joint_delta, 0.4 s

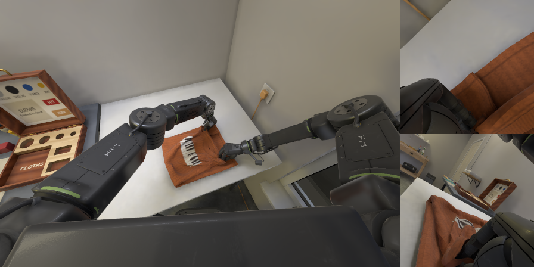R joints 83 41 -146 92 -148 -39 -145, 377 -125 821, -14 46 -88, 15 89 44, 0, tips 11 30 104, 19 39 104, 2 41 107, -11 38 102, -23 40 92. L joints 71 -10 -106 35 88 -53 -15, 565 -65 819, -12 39 -91, -45 80 40, 1, tips 11 -29 105, 17 -42 105, 4 -42 105, -11 -38 102, -23 -40 92. Torso joints 780. Base. Head -3 56. Camera 125 -6 1438, 55 -3 -83, -5 -100 0

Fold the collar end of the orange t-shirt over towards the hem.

R506502497516504529500507t502494499i500516502m500513500r499515501l497516501 L487512540507468500493505t502504499i501488501m499488501r500484501l498483501
